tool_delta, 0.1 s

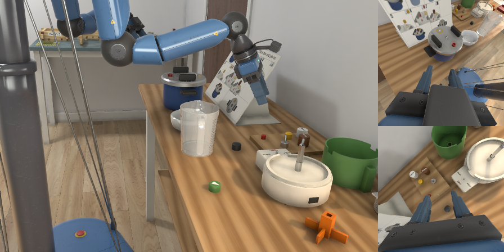R 234 294 997, 47 88 1, -24 15 -96, 50. L -183 250 1572, 63 67 -40, -55 1 -84, 42. Base. Camera 488, 2 37 93, 100 -5 0

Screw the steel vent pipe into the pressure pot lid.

R500499500500500500500 L499499500 B503453543
